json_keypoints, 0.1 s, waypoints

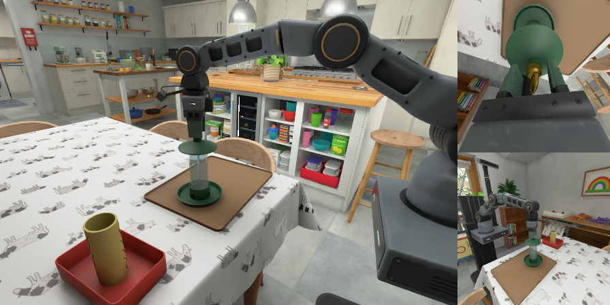R 664 57 227, 0 0 -100, 42 -91 0, 46. Camera 290 600 444, 41 -82 -40, -89 -45 1
{"arm": {"points": [663.7, 57.4, 347.5, 650.2, 87.4, 227.5, 678.0, 27.5, 227.5]}}

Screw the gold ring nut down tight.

{"arm": {"points": [663.8, 57.6, 348.4, 638.0, 78.0, 228.4, 690.3, 37.7, 228.4]}}
